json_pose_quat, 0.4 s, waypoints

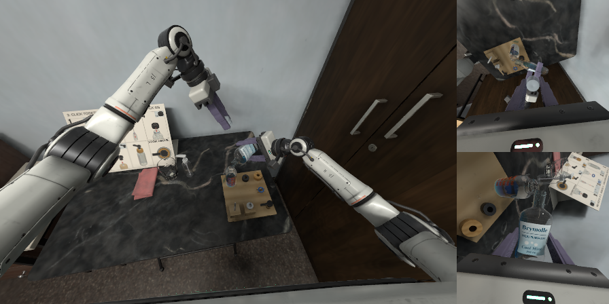R 608 -104 843, 52 61 -60, 42 43 80, 70. L 585 -27 1023, 2 -45 -89, 99 -8 6, 33. Base. Head -4 48. Camera 149 -5 1349, 67 -4 -74, -7 -100 0
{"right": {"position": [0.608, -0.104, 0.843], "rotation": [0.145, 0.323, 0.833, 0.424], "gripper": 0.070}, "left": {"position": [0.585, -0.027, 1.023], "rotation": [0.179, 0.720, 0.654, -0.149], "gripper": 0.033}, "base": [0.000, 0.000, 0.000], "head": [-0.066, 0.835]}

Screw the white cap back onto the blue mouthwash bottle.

{"right": {"gripper": 0.063}, "left": {"gripper": 0.028}, "head": [-0.066, 0.834]}
